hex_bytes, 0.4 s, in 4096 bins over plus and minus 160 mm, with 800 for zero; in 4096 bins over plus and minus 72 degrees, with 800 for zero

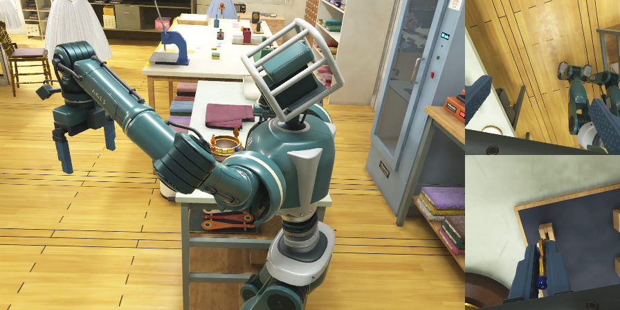R 184 795 1726, -6 100 0, 100 6 2, 10. L -287 413 722, 0 100 0, 48 0 88, 110. Base. Camera 870, 2 48 88, 100 -5 0

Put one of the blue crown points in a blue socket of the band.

71459B52C8048138F1FEF800800800800800800000800800800
